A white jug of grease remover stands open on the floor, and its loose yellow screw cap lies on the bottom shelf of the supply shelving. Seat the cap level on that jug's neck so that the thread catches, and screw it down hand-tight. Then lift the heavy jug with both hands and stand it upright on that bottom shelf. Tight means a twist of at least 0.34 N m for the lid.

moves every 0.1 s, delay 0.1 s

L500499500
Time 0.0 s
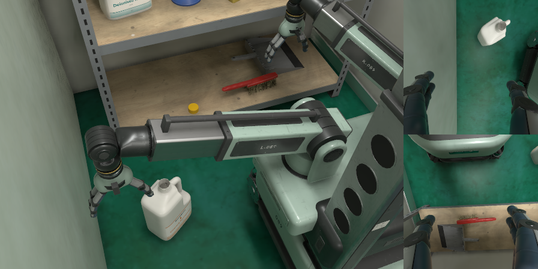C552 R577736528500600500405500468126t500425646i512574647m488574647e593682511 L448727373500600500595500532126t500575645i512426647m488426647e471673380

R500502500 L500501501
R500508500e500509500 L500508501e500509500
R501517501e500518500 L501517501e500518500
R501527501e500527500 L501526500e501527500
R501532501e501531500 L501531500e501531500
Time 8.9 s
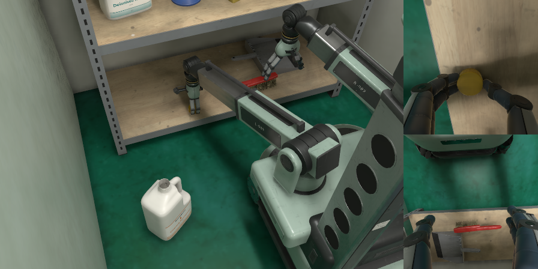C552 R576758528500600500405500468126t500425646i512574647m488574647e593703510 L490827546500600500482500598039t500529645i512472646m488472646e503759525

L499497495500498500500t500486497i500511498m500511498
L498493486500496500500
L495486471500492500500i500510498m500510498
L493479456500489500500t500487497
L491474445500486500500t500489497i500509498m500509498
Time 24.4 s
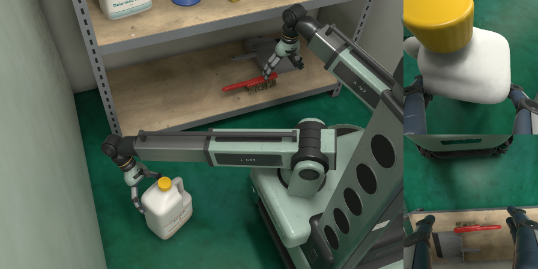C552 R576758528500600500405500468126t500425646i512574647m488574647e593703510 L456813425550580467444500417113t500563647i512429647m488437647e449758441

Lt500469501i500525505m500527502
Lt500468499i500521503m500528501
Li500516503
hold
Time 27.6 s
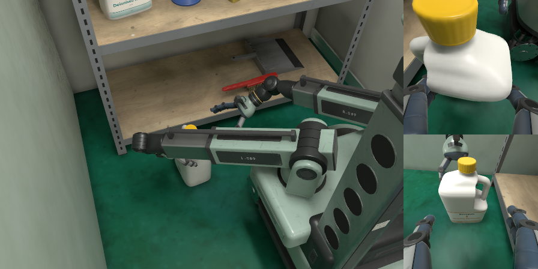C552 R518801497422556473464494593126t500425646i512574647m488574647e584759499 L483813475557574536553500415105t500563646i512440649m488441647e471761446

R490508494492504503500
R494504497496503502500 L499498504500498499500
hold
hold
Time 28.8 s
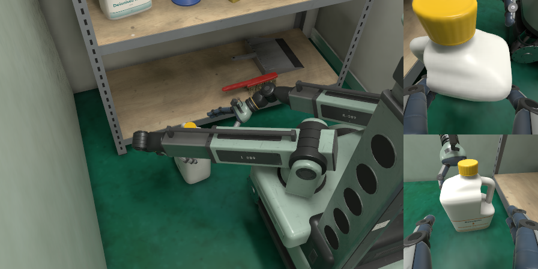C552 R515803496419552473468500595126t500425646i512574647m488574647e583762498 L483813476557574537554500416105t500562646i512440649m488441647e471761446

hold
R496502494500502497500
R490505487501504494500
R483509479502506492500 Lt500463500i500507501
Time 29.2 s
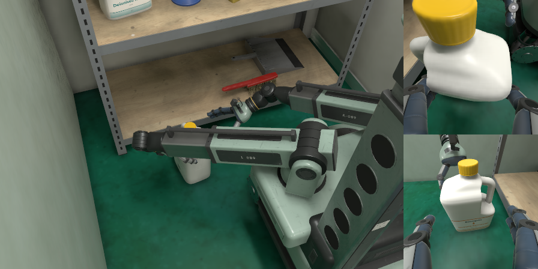C552 R514804494420554474469501595126t500425646i512574647m488574647e582762496 L483813476557574537554500416105t500562646i512440649m488441647e471761446

R478512476503507491500
R476514477503505493500
R474515481
R475515485
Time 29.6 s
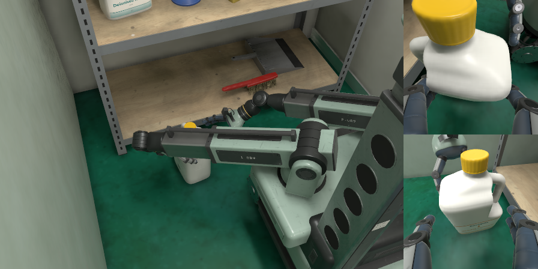C552 R507808487424561480475500597126t500425646i512574647m488574647e574762488 L483813476557574537554500416105t500562646i512439649m488440647e471761446

R476514487
R481510490
R486507493
R492503496
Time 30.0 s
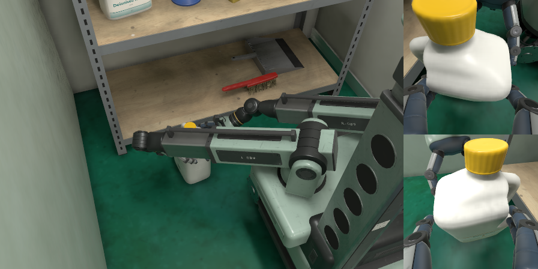C552 R500812484424562481475500597126t500425646i512574647m488574647e568766485 L483813476557574537554500416105t500562646i512439649m488440647e471761446

R496501498
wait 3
Rt500505500i500495500m500495500
Li500506501m500526501
hold
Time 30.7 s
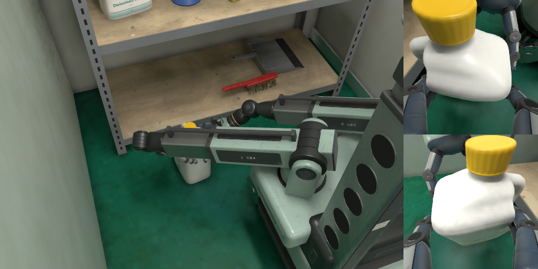C552 R499813483424562481475500597126t500428646i512571647m488571647e567766485 L483813476557573537554500416105t500562646i512439649m488440647e471761446

Rt500504500i500496500m500496500
Ri500496500m500496500
Rt500503500i500496500m500496500
Rt500503500i500496500m500496500
Rt500503500i500496500m500496500
Rt500503500i500496500m500496500
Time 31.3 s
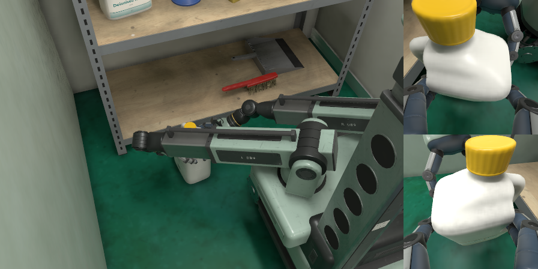C552 R499813483424562481475500597112t500434646i512563647m488563647e567766485 L483813476557573537554500416105t500562646i512439649m488440647e471761446

Rt500503500i500500499m500501500
Rt500504501i500497501m500496501
Rt500517503i500486502m500486502
Rt500530502i500476502m500475502
Rt500533501i500473502m500473502
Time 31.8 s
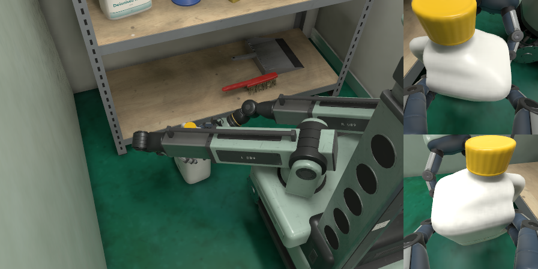C552 R499813483424562480475500597106t500438647i512561647m488561647e567766485 L483813476557573537554500416105t500562646i512439649m488440647e471761446

Rt500534500i500473501m500472501
Ri500473501
R500499500500501500500t500534499
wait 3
R500491500 L500490503t500463500i500505501m500527501
R501481502 L500480505
R502468506 L502467509
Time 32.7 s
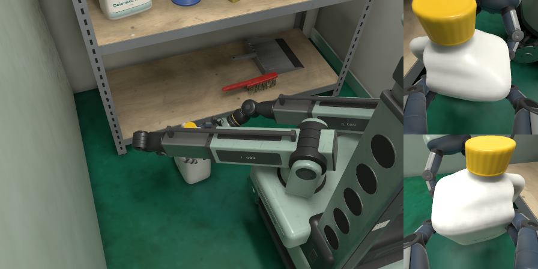C552 R499812484424562481475500597105t500438646i512561647m488561647e567765485 L483813476557574537555500416105t500561647i512438648m488440647e471760447

R504454510 L503454514t500469500i500519504m500526501
R506443516 L504439518
R509432520 L506432522
R509433522 L507434523
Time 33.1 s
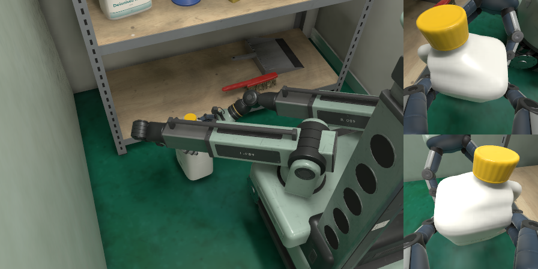C552 R501799488424562480475502597106t500438646i512562647m488560647e568754489 L484798481557574536555499416105t500562647i512438649m488441648e472748450

R509440519 L507442520
R507454515 L505455516
R505466510 L503467511
R503477505 L501478506
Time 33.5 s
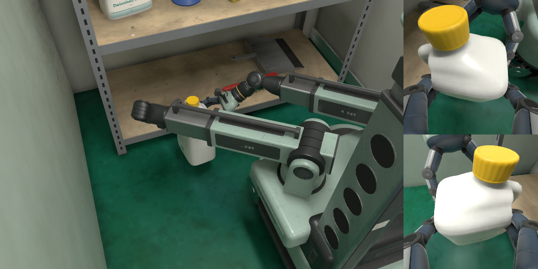C552 R503784493425563480475501597106t500438646i512562647m488560647e570742493 L486784486557574536555499416105t500563647i512439649m488442648e474736455

hold
hold
hold
hold
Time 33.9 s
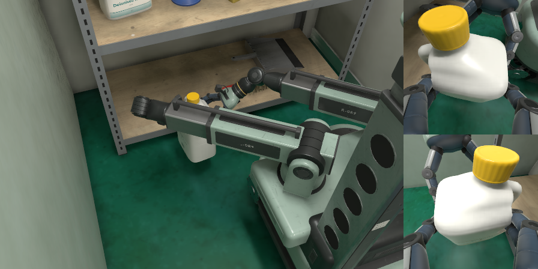C552 R503783494425562480475501597106t500438646i512562647m488560647e571741493 L486782487557573536555499416105t500563647i512439649m488442648e475735455

R502487504 L500489505
R503483510 L500484511
R504478520 L501479521
R505476531 L502477532
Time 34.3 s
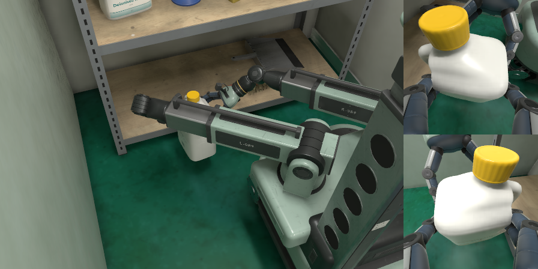C552 R503781497424562480475502597106t500438646i512561647m488560647e571739496 L486780489558573536555499416105t500563646i512439649m488442648e475734457

R506479543 L503480543t500466501i500516503m500523501
R507484553 L504485553
R508490559 L505491560
R509493561 L506494562
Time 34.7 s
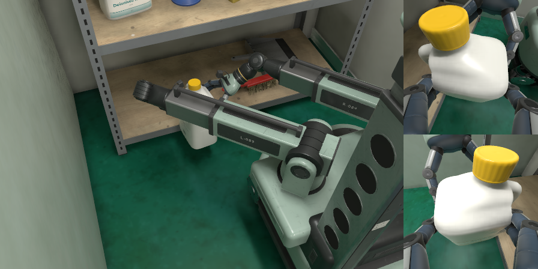C552 R505778512424562480475502597105t500438646i512561647m488560647e571737508 L488777504558573536555498416105t500563647i512439650m488442648e475731470

R509495562 L506496563
R509496562 L505497562
R506497562501499501500 L502498562
R503497562 L499498562
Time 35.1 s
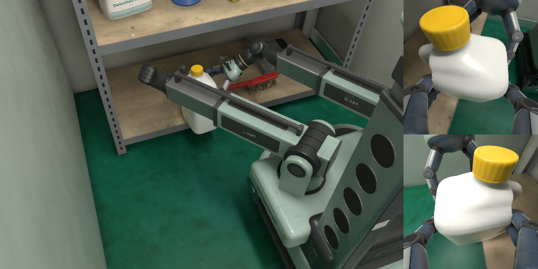C552 R507779531424562480475502597105t500438646i512562647m488560647e571738526 L490778524558573536554498416105t500563647i512440650m488443648e475732487

R498496562 L494497562
R494496560 L490496561
R491495556 L487495556t500467500i500518502m500523500
R490494548 L486494548502498501500
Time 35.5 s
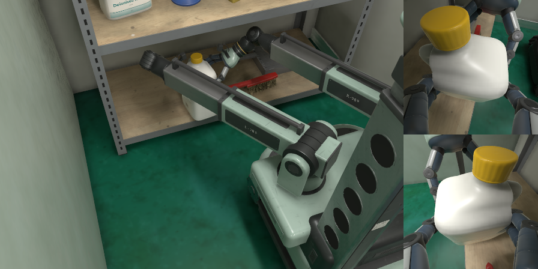C552 R505780551425562479475502597105t500438646i512562647m488560647e568740545 L488780544558573536554498416105t500563647i512440650m488443648e472733505

R492493537 L488493537
R495492526 L490492526
R498491515
L496491506
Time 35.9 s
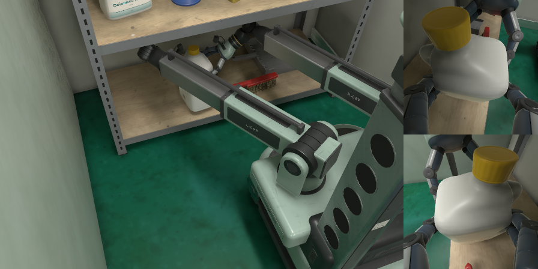C552 R503781561425562479474502597105t500438646i512561647m488560647e564740555 L485781554558573537555499416105t500564646i512441650m488443648e469734514

L497491501
hold
hold
R502492499 L498492499
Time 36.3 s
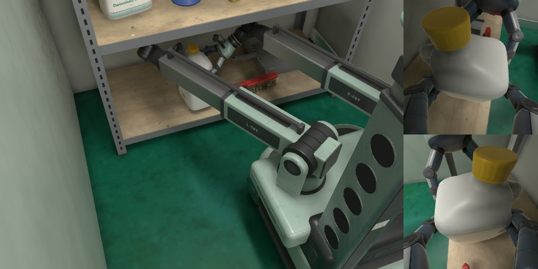C552 R502781562425562479474502597105t500438646i512561647m488560647e564740555 L485781555557573537555499416105t500564646i512441650m488443648e468734515

R502494498503500502500 L498494498
R502496498 L498496498502498501500
R503497497504500502500 L499498497503498502500
R503497496505500502500 L499498496504498502500
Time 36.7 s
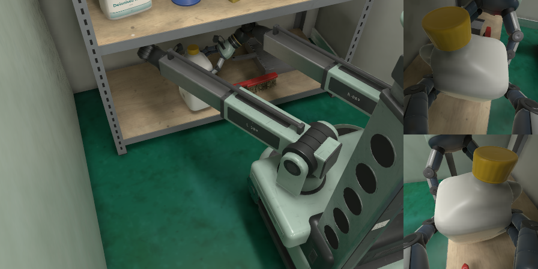C552 R503782562424562479474501597105t500438646i512561647m488560647e565741555 L485782554557573538555500417105t500564646i512441650m488443648e469735514

R503497496505500503500 L499498496504499502500
R503497495505500503500 L499497495505499502500
R504496494506500503500 L500497494505499502500
R504496493506500503500 L500497493505498502500
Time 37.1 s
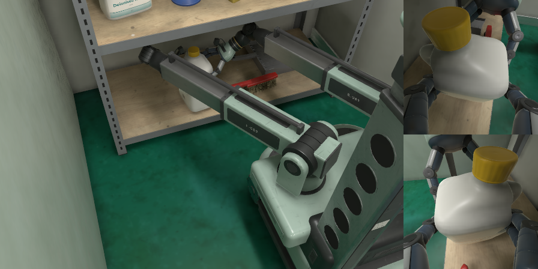C552 R503784561424562482474497597105t500438646i512561647m488560647e566743552 L486784553556572540555504416105t500564646i512441650m488443648e470737512

R505495493506500503500 L501496493505498502500
R504495493506500503500 L501496493505498502500
R504495493506500503500 L501495493505499502500
R504495493506500503500 L501496493505499502500
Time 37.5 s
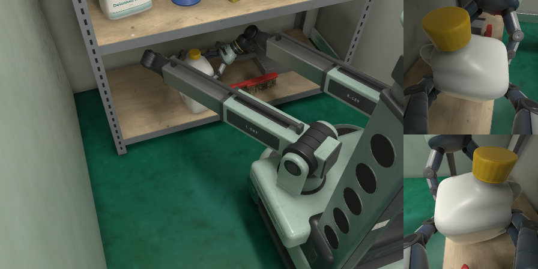C552 R504785559423561484474492596105t500438646i512561647m488560647e567744549 L486785552555571544555508417105t500564646i512441650m488443648e472739508

R504495493506500503500 L501496493505499502500
R504496494506500503500 L500497494504499502500
R503497495 L500498495503499502500
R503499497 L499500497
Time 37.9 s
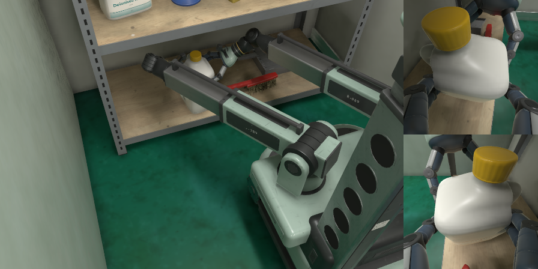C552 R504786557421560486475489596105t500438646i512561647m488560647e569745547 L487786550554571546555512417105t500564646i512441650m488443648e473740505

R502502498 L499502498
R502504498 L499505498
R502494500500500500500 L499494499500500500500
R502494499501500500500 L499493499501499501500
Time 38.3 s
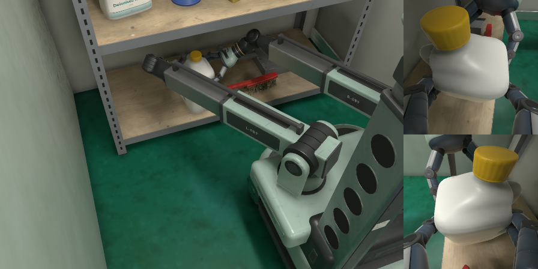C552 R504786557421560486475489596105t500438646i512562647m488560647e569746547 L487786550554570546555512417105t500564646i512441650m488443648e473740505

L499493499501499501500
R502494498503500501500
hold
hold
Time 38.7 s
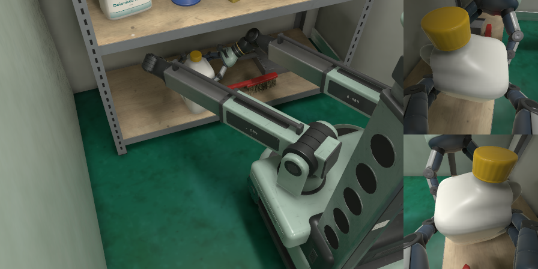C552 R504786557422560486475489596105t500438646i512561647m488560647e568745547 L487786550554571546555512417105t500564646i512441650m488443648e473740505

R502496498504500502500t500530501i500475501m500476501 L498495498502498502500t500469502i500515502m500520500
R501501498t500514501i500489501m500489501 L500501499t500486502i500507501m500509501
Rt500499500i500501500m500501500 Lt500501500i500499500m500499500
Rt500498500i500503500m500503500 L499502500t500502500i500497500m500497500
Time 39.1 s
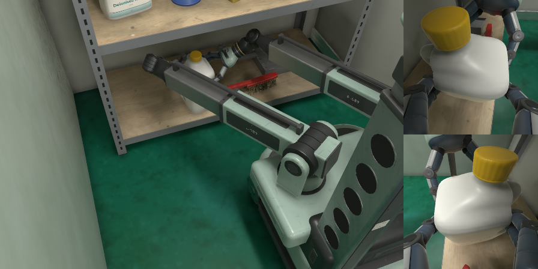C552 R504786557421560487475488596107t500437646i512563647m488561647e569746546 L487786550553571547555513418107t500565646i512440650m488443648e473740505

Rt500496500i500504500m500504500 L499501499t500504500i500496501m500495500
R503500499t500487499i500509500m500511500 L497500497t500512499i500494500m500490501
R510497502t500490500i500509500m500511499 L490495493t500510499i500491498m500487499
R519493507t500493500i500508500m500507499 L481491488500500500500t500505500i500491497m500490499
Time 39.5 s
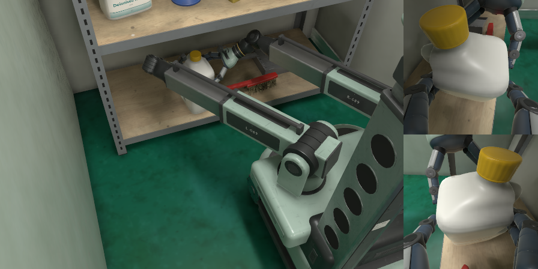C552 R505786557421559488475486596126t500427645i512573646m488572647e570746546 L486786550552571548556514418126t500576645i512432649m488432648e473740504

R532487512t500498500i500502501 L473486479i500494497
R543483514i500499501 L470484470m500497499
R550483508i500497501 L472483457t500499500
R552484499 L476483448
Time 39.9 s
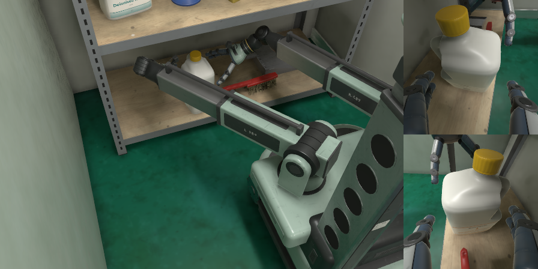C552 R517782561420559488475485596126t500425645i512575647m488574646e580743548 L477782541552571548556514418126t500576646i512426646m488426647e465737497

R547486494 L480485447
R540488494 L484488453
R530491496 L487491465
R521493498 L491493476
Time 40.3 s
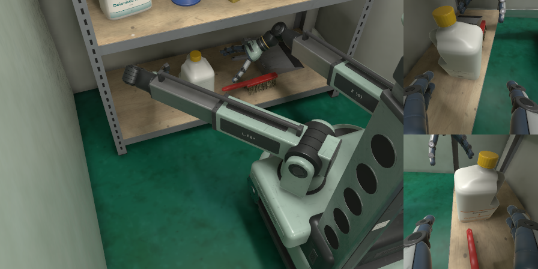C552 R531778559420559488475485596126t500424645i512574647m488574646e593740545 L471778526552571548556514418126t500575645i512426646m488426647e461733483

L495495487
hold
hold
R501499500
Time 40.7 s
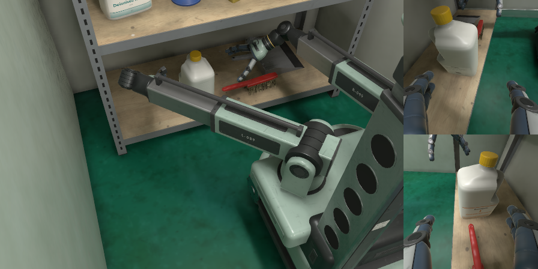C552 R534777559420559488475485596126t500424645i512574647m488574646e595739545 L470777522552571548556514418126t500575645i512426646m488426647e460733481

L500499500
hold
hold
hold
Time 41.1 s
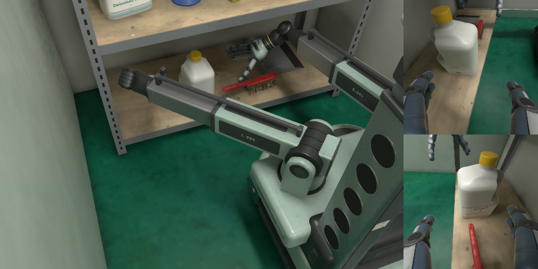C552 R534777559420559488475485596126t500424645i512574647m488574646e595739545 L470777522552571548556514418126t500575645i512426646m488426647e459733481

hold
hold
hold
hold
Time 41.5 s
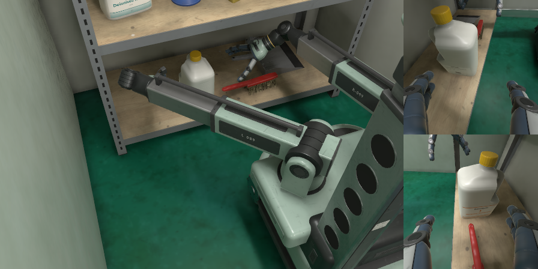C552 R534777559421559488475485596126t500424645i512574647m488574646e595739545 L470777522552571548556514418126t500575645i512426646m488426647e459733481

done
